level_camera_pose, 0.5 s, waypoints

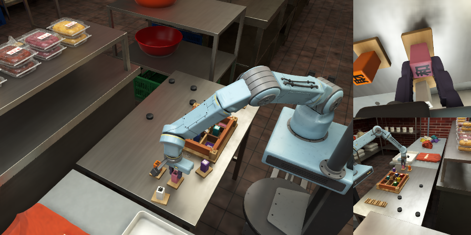R 8 881 683, 1 100 1, 86 0 -51, 25. Camera 938, 2 66 75, 100 -3 0
R502720421501600501586500449025

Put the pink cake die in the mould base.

R503713423501600501586500449015
